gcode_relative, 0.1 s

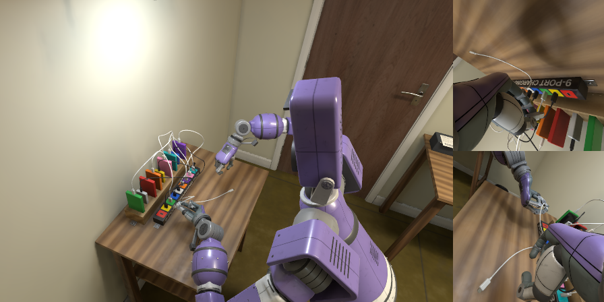R 464 -269 120, 2 3 -100, 34 94 4, 16, tips 17 25 107, 17 68 108, 7 44 74, -10 40 66. L 553 -13 122, 98 -17 4, 10 75 66, 3, tips 15 -38 124, 23 -56 125, 7 -56 125, -10 -43 56. Base. Camera 179 590 1049, 24 -71 -66, -92 -38 8

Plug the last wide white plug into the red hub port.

T1 G91 G1 X0.0 Y0.0 Z0.0 A0.0 B0.0 C0.0 S15.3
T2 G91 G1 X6.0 Y0.8 Z0.2 A-3.9 B2.5 C1.6 S0.0
